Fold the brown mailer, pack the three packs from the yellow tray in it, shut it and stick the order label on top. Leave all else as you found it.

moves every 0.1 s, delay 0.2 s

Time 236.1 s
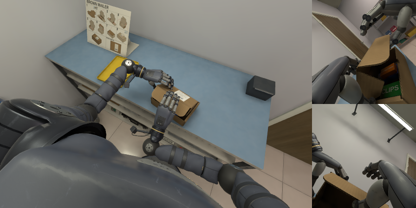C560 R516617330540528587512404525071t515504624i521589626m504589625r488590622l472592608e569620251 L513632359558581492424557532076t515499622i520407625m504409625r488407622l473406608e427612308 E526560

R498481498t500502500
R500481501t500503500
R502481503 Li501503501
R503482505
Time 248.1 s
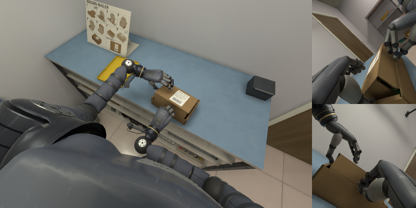C560 R516637327545561565535421551000t514539624i522548625m504549624r488551622l473553610e555624241 L513632358558581492424557532075t515499622i521408626m504409625r488407622l473406608e427612308 E526560

R509486483t501503499e513501493 L499501501
R512489489 L496496501
R514490492 L491489500499500503500
R515489491 L489484497500499506500t499498502
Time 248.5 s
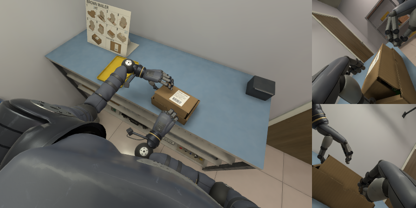C560 R519631319544562565535421551000t513539623i522548625m504549624r488551622l473553610e559625237 L513631359558581492424557532078t516502622i521408626m504409625r488407622l473406608e427612308 E526560

R516488490 L491486494501499511500t498491503
R517488489 L495492491500499516500t498490503
R517488490 L497494490500499518500t499494502
R517489491 L498495489500500519500
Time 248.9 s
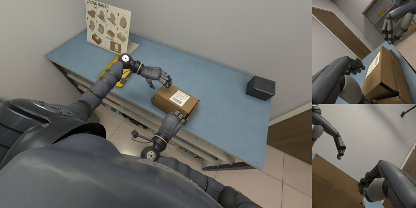C560 R525626315545561565535421551000t514539623i522548625m504549624r488551622l473553610e566625234 L509626357547588492417547531079t516502623i521408626m504409625r488407622l473406608e423609309 E526560

R516489490t501504499 L497495490501500519500
R515489490e509501483 L497495490501500518500
R514490491e506501483 L497496489501499518500
R512491493i500502500 L497496489501499518500
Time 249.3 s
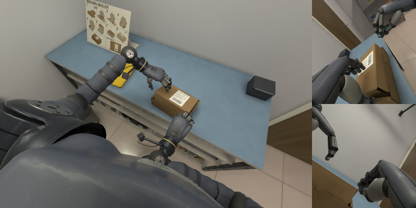C560 R532621311545562565535421551000t514539623i522548625m504549624r488551622l473553610e572625230 L506625352521598493407522531075t515499625i521408626m504409625r488407622l473406608e419603314 E526560

R509494495i500502500 L497496491500499518500
R506496497 L498498492500499516500
L499505495500500509500
R501499499 L499513497
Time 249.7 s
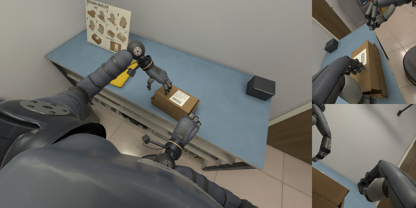C560 R537618308545562565535421551000t514539624i522548625m504550624r488551622l473553610e576625225 L504623348494600494404496529075t515498625i521408626m504409625r488407622l473406608e421599321 E526560

L498517498500500500500
L498517498
L498517498
L499515498i500500499
